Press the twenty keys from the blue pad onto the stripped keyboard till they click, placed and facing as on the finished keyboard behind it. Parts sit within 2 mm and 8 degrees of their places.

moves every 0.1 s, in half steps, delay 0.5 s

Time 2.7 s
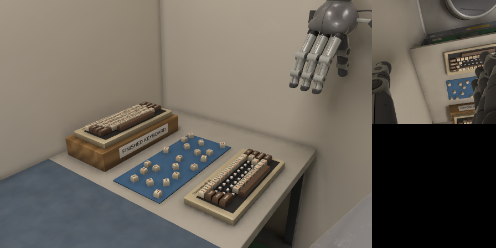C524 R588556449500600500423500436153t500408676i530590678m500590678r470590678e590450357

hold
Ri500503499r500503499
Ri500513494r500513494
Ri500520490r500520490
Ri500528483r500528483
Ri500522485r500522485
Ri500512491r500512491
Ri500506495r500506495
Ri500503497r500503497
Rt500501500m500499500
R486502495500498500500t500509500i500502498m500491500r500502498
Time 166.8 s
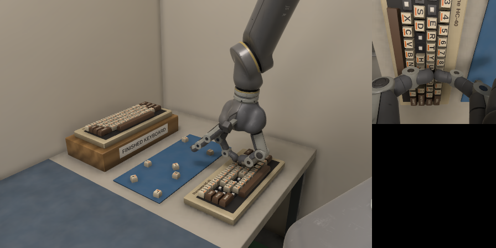C524 R534609437496600504421494560002t500486658i530621661m500511660r470623659e559461380

R473530554501508501500
R485516527
hold
hold
hold
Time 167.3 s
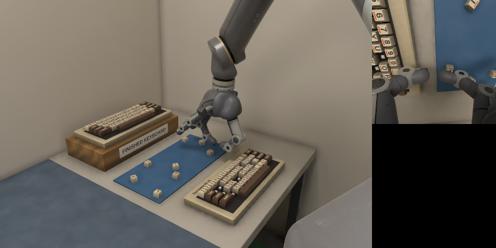C524 R522612461496600504428495569015t500480658i530625657m500518660r470624658e552474393

R500510500
R503520500
R503518500
R500510500
R500504500
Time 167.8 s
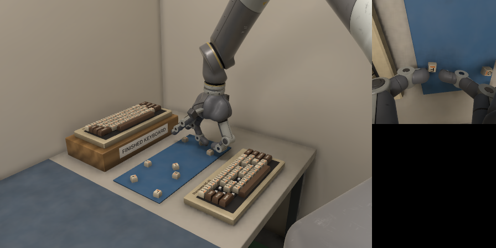C524 R518616468496600504430494571015t500480658i530625657m500518660r470624658e549481397

R500502500
hold
hold
Rt500505500m500496500
Rt500506500m500495500
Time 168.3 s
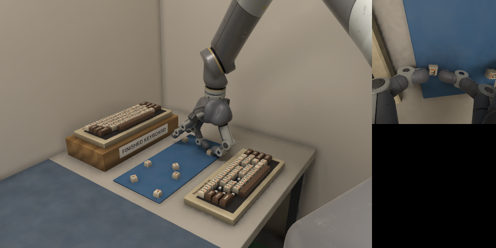C524 R518620468496600504430494571015t500480658i530625657m500518660r470624658e549483399

Rm500495500
Rt500504500m500495500
Rt500500499i500498502m500497498r500499500
Rt500500498i500495505r500497502
Ri500494505m500497497r500496503
R500496500r500499501
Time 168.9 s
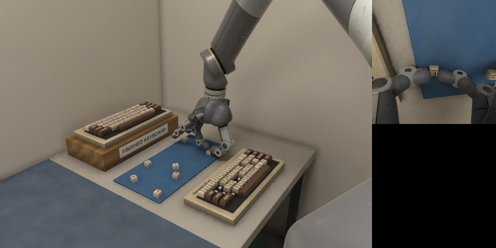C524 R518620468496600504430494571009t500483658i530625657m500515661r470624658e549483399

R500492500i500496503m500498499r500501499
R500488500t500502499i500495503
R501486499i500495504
R501482499
R500478497500498500500
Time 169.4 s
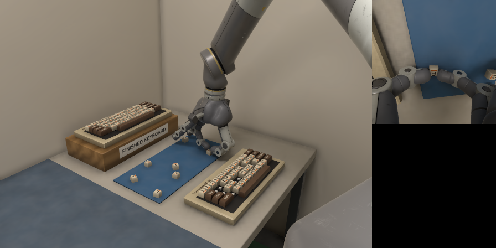C524 R518620468496600504430494571009t500482658i530620661m500514660r470616665e549483399

R504464482500482500500
R511452463500460500500
R519462440500436500500
R521484423500420500500
R522498416500412500500
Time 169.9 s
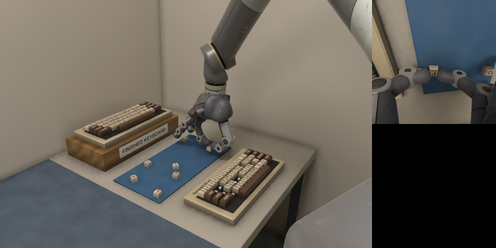C524 R519616468496600505430494571009t500482658i530614666m500515660r470614666e549481397

R522500416499410499500
R524500417497410500500
R522500419497412500500
R522502419497412500500
R521502420497414500500
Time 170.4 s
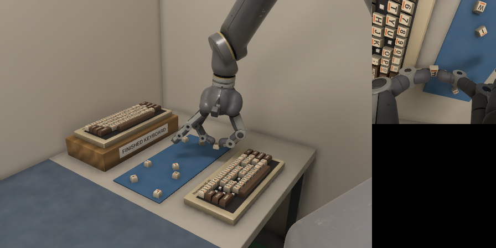C524 R522608453494600503403493525009t500483658i530613666m500515660r470614666e558470390

R517508433499430501500
R512512453499452501500
R507510476499476499500
R501504493
hold
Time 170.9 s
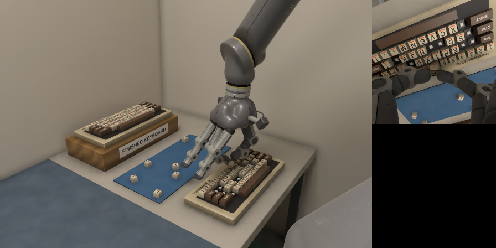C524 R529608430494600496419493442009t500483658i530613666m500515660r470614666e570463384

R500500500500500500500
hold
R500502500
R500512500
R499522501
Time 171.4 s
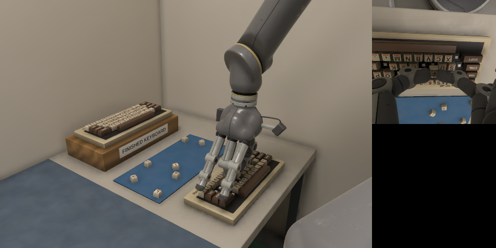C524 R531610422496600495440493420009t500483658i530613666m500515660r470614666e574461382

R499520501
R500512500
R501506499
hold
hold
hold
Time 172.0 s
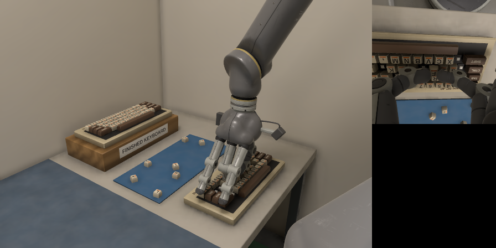C524 R531613422496600494440493420009t500483658i530613666m500515660r470614666e573463384

Rt500501500r500502498
Rt500499500m500499500r500501500
R500496500m500501500
R499492499501500499500r500502499
R499492499i500503498m500502500r500504497
R499496499i500507495r500506495
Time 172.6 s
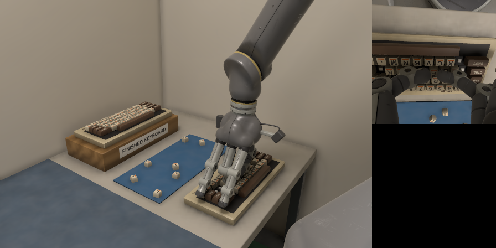C524 R531614422496600495440493420009t500483658i530613666m500515660r470614666e573464385

Ri500508493r500506495
Ri500506495r500505496
Ri500505496r500505496
Rt500505500i500506494m500495500r500507493
hold
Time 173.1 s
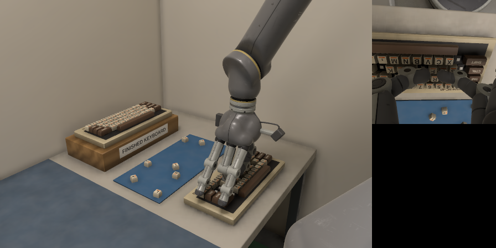C524 R531613421496600495440494420011t500482658i530615665m500516660r470615665e572463384

Rt500505500m500495500
Rt500504500m500495500
Rt500504500m500495500
Rt500504500
R500504500t500500499i500505496m500499499r500505496
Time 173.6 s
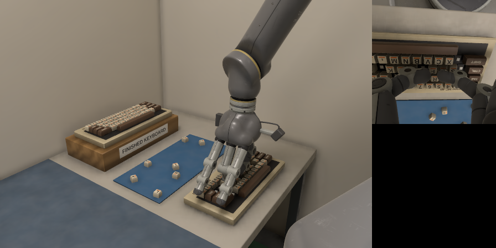C524 R531613421496600495440494420008t500483658i530621660m500514660r470620661e572463384

R500514500t500500499i500504496m500498499r500504496
R500524500t500500499i500503497r500503497
R500532500
R499536499
R499532499i500504497r500504497
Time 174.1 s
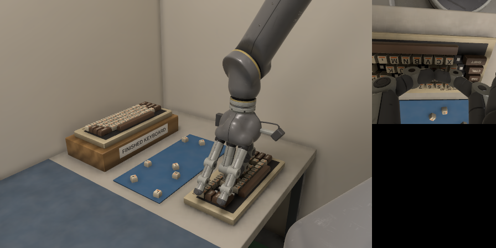C524 R531613422496600495440494420000t500489658i530619662m500509661r470619662e572463384

hold
hold
R499496499m500498503
R494466500t500496504i500502498m500502503r500502498
R476460510t500493502i500502498m500508501r500502498
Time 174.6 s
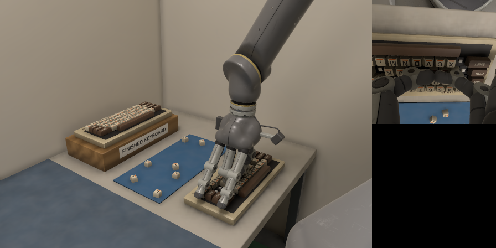C524 R531615422496600496440495420000t500488654i530618663m500510657r470618663e571464386

R454470522t500492501i500502498m500509500r500503498
R424488538t500494500i500502498
R403498551
R395500554500502500500
R395500552
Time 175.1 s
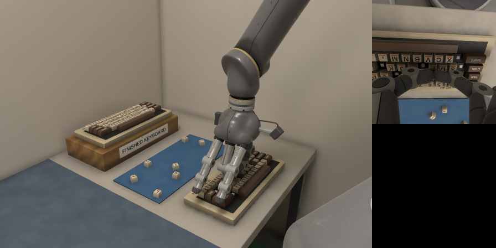C524 R530611422496600495440494420000t500487657i530623659m500510660r470622659e572462383

R396500553
R395504554
R395520554
R399536550501502501500
R419540541
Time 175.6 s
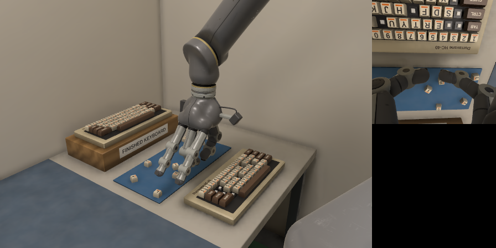C524 R506608434497600495439494421015t500480658i530625657m500518660r470624658e562469390

R443532531
R472516518
R493504504
hold
hold
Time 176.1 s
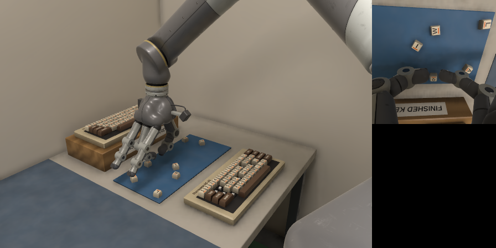C524 R478613448497600494439493421015t500480658i530625657m500518660r470624658e544486399

R500510500
R500518500
R500516500
R500510500
hold
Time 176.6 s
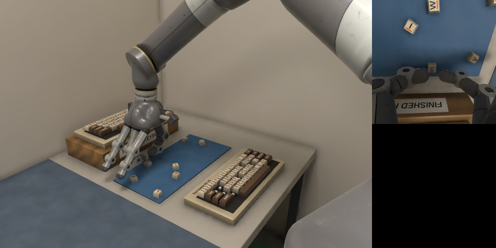C524 R472617451496600495439494421015t500480658i530625657m500518660r470624658e538494402

hold
hold
Rt500506500m500495500
hold
Rm500495500
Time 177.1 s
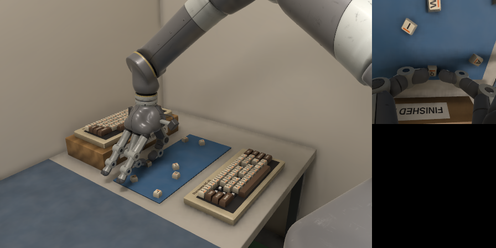C524 R472620451496600495439494421015t500480658i530625657m500518660r470624658e538495402

Rt500504500m500495500
Rt500500499i500498502m500497498r500499500
Ri500494505r500497502
R500500500i500493506r500497503
R500496500i500492506r500499501
R500490500t500502499i500493505r500501499
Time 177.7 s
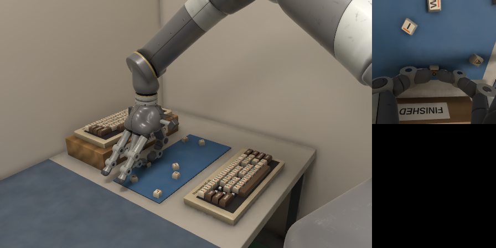C524 R472620451496600495439494421008t500484658i530625657m500515661r470624658e538495402

R500486500
R500484500
R500482500i500498502r500501499
R510472493
R526454478
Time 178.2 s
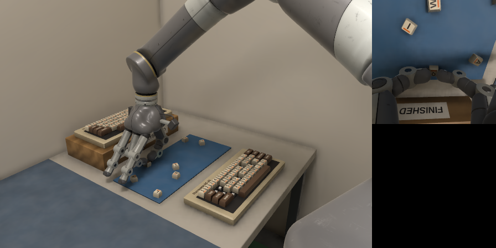C524 R472619451496600495439494421008t500483658i530618662m500514660r470617663e538495402

R549454458
R568474441
R579494432499498499500
R581500430
R582500429
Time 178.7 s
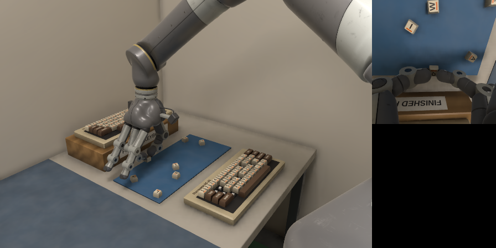C524 R473614451496600495439494421008t500483658i530613666m500514660r470614666e539491401

R582500429497500500500
R582500429
R582500429497498500500
R571504438
R554512452
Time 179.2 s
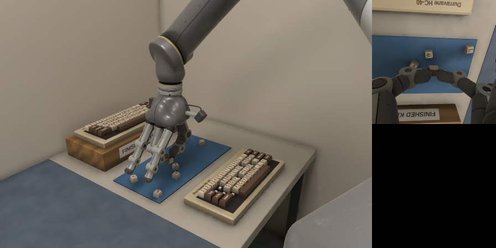C524 R491608435496600496439494421008t500483658i530612667m500514660r470613666e552474392

R533512471
R514506488
hold
hold
hold
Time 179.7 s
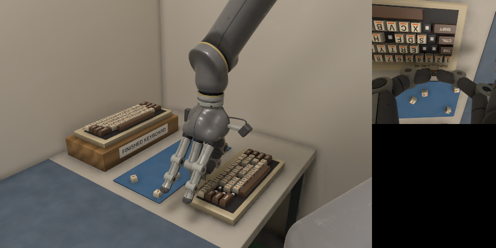C524 R513608416495600495440493420008t500483658i530612667m500514660r470613666e564461382

R501512501
R501522501
R500522503
R500514500
hold
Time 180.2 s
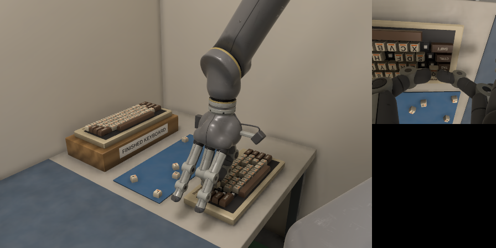C524 R517610412496600494440493420008t500483658i530612667m500514660r470613666e565460380

R500500500m500498500
hold
Rm500499500
Rt500501500m500499500
Rr500505496
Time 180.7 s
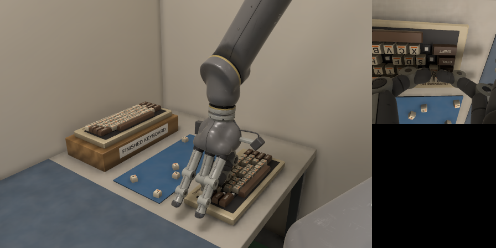C524 R518614412496600494440493420007t500484657i530612667m500513659r470613666e564463383

Ri500503498m500501500
Rt500499500i500508493m500503501r500509492
Rt500497500i500511491m500505501r500509492
Ri500510492r500509492
hold
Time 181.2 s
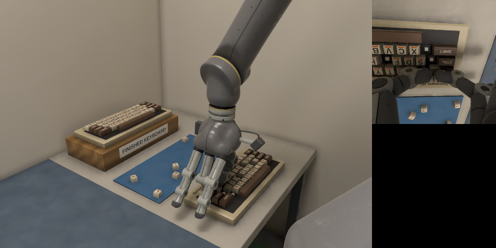C524 R518614412496600494440493420004t500484657i530612667m500511659r470614666e564463383

Rm500503501
R499496499501500499500m500501500r500503497
R499490499r500503497
R499492499503500500500
Rr500503497
R500500500r500503497
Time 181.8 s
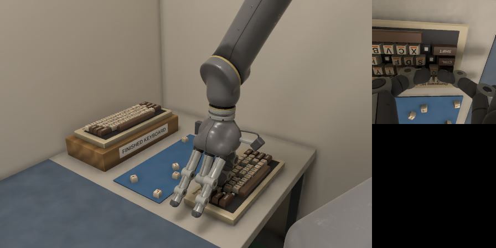C524 R518614412496600494440493420011t500482657i530625657m500515660r470620661e564463383

Rr500506494
Rt500504500m500496500
Rm500495500
Rt500504500
Rt500504500m500495500
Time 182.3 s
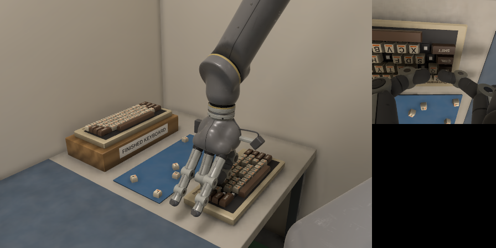C524 R517613412496600496440494420012t500482657i530625657m500516660r470618662e563461382

Rm500495500
Rt500503500m500495500
R500502500t500504500
R500510500
R500520500t500499500i500499501r500505495
R500526500t500499500i500498502r500504496
